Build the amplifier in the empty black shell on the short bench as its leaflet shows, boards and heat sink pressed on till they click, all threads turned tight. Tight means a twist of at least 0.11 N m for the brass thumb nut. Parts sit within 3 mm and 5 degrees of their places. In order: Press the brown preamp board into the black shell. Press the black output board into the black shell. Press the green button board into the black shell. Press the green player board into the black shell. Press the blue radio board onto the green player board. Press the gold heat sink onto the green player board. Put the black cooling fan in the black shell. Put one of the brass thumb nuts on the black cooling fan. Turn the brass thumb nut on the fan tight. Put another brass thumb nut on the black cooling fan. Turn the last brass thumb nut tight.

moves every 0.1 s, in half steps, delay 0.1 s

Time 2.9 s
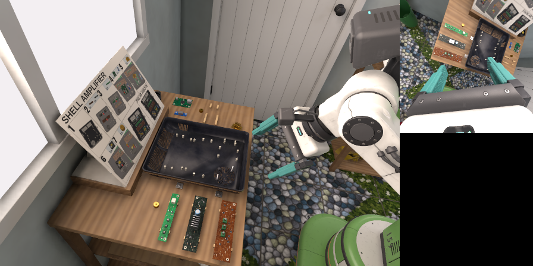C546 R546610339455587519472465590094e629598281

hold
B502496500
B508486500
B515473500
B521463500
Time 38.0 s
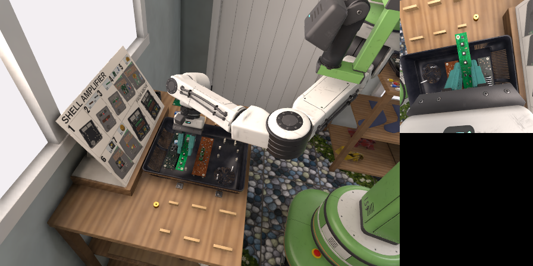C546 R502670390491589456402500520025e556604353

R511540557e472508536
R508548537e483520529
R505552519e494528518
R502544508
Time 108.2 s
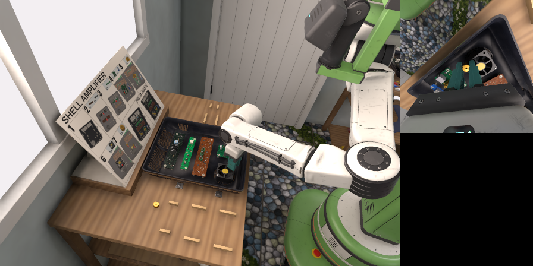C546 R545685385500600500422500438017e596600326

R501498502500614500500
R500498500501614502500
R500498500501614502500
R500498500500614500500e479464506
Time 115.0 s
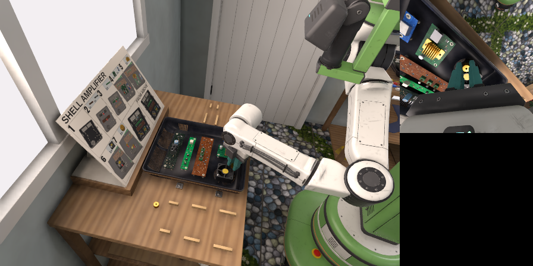C546 R545685385500600501550501413017e605619328

R498498501500610500500
R498498501501610502500e479450489
R498498501501610502500
R498498501501610502500
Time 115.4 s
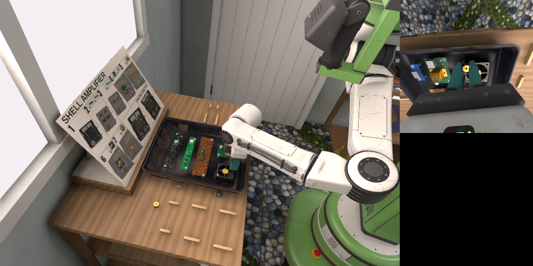C546 R545685385501600501472501404017e601609326

R499498502501610502500
R499498502501610502500e479458497
R499498502501610502500
R499498502501610502500
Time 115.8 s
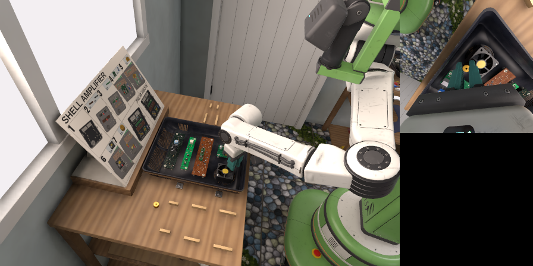C546 R545685385501600500411501454017e597600326

R499498502501610502500
R499498502501610502500
R499498502501610502500e482460501
R501498502501610502500
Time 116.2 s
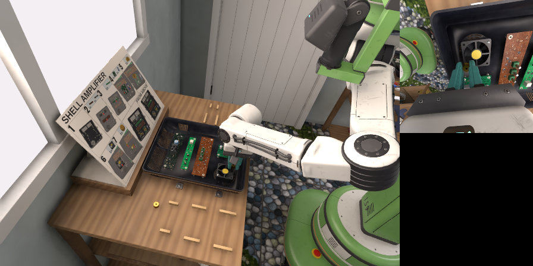C546 R545685385500600500405500532017e592593326

R501498502501610502500
R501498502501610502500e504502499
R501498502500610500500
R501498502500610500500e505504497
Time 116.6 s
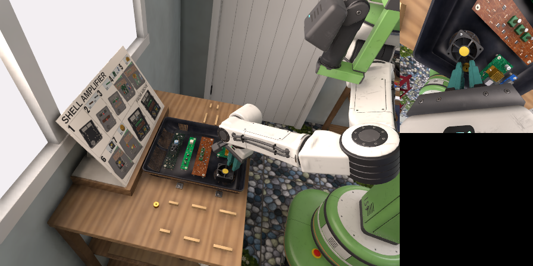C546 R545685385500600500458500591017e591590326

R501498502500610500500e504506499
R501498502500602500510
R501498502500564500507
R502498501500524500500
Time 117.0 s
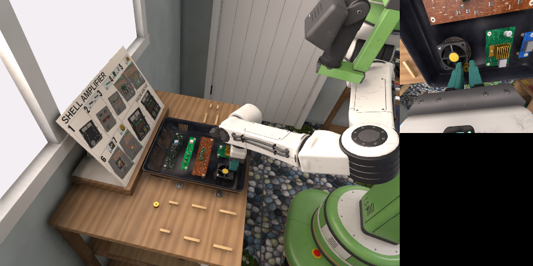C546 R545685385500600500524500597017e590590327

hold
hold
R499498498
hold
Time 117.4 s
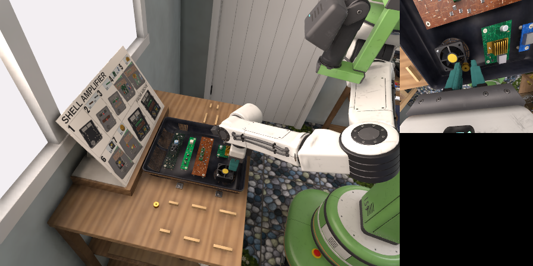C546 R545685385500600500526500597024e591589327

hold
hold
R500500500500456500500
R500500500502410499500
R500500500500392500500
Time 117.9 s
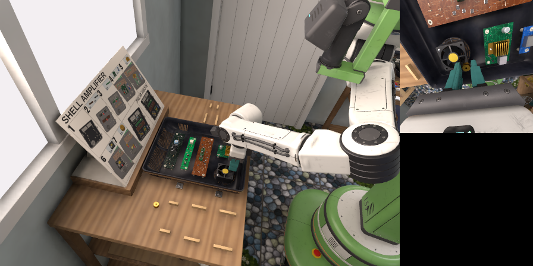C546 R545685385500600501504499600024e592592326

R500500500500390500500
R501500502500390500500e514528498
R500498500499390498500
R500498500499390498500
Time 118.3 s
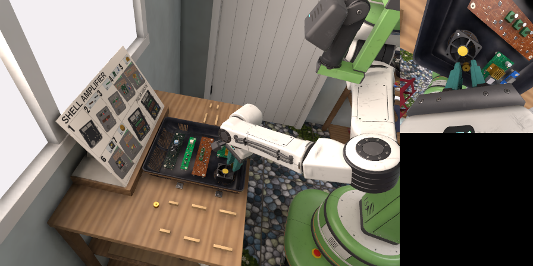C546 R545685385500600501431499572024e596599326

R500500500500390500500
R502500499500390500500
R500500500500390500500
R501500502500390500500
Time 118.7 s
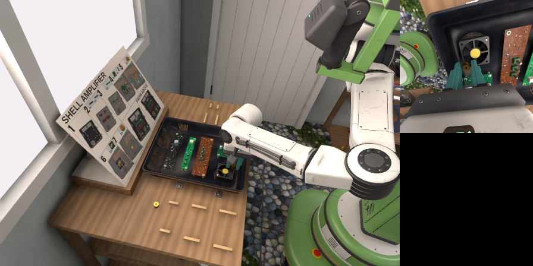C546 R545685385500600501400500500024e601608326

R500500500499390498500
R500500500499392498500e515540509
R500500500500392500500
R500498500500390500500
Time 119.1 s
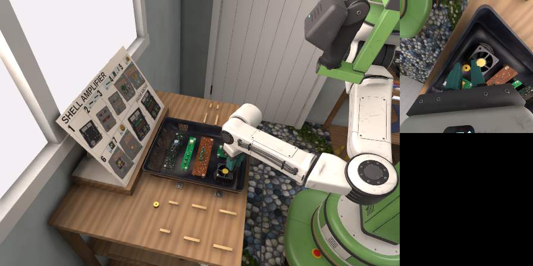C546 R545685385500600501431500428024e605617328

R500500500499390498500
R500500500499390498500
R500500500500390500500e518546520
R502500501500390500500
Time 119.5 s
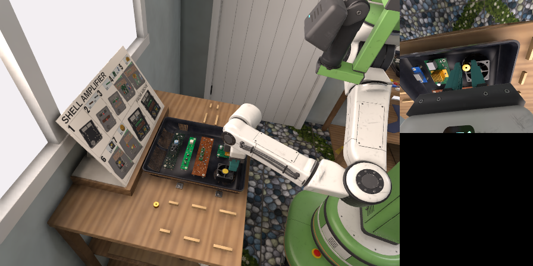C546 R545685385500600501505501400024e609628332

R502500501500390500500
R500500500500390500500e508528516
R500500500499390498500e502512508
R499498498499390498500e499506504
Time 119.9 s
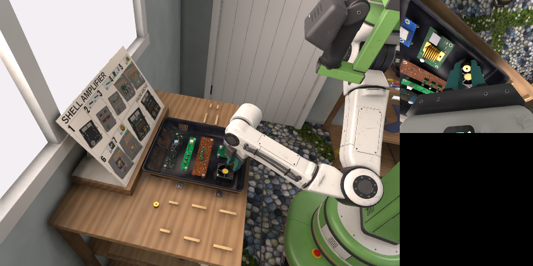C546 R545685385500600501576501435024e611635336

R500498500500390500500e498498499
R500500500500392500500e498492494
R501500502500392500500e501504504
R500500500500390500500
